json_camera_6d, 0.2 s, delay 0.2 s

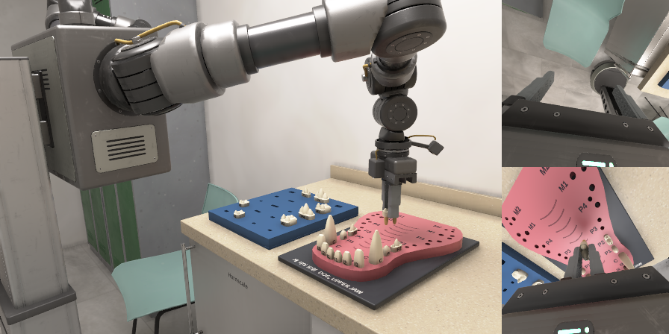R 296 92 839, 5 97 23, 14 22 -96, 14. L -353 -180 1413, 5 97 23, 65 14 -75, 110. Base. Camera 400, -5 -97 -23
{"right": {"position": [0.296, 0.092, 0.839], "rotation": [0.989, -0.079, 0.128, 0.143, 0.225, -0.964], "gripper": 0.014}, "left": {"position": [-0.353, -0.180, 1.413], "rotation": [0.760, -0.187, 0.622, 0.648, 0.143, -0.748], "gripper": 0.110}, "base": [0.000, 0.000, 0.000]}

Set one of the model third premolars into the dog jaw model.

{"right": {"position": [0.326, 0.121, 0.810], "rotation": [0.940, -0.124, 0.317, 0.336, 0.203, -0.920], "gripper": 0.000}, "left": {"position": [-0.353, -0.180, 1.413], "rotation": [0.760, -0.187, 0.622, 0.648, 0.144, -0.748], "gripper": 0.110}, "base": [0.000, 0.000, 0.000]}
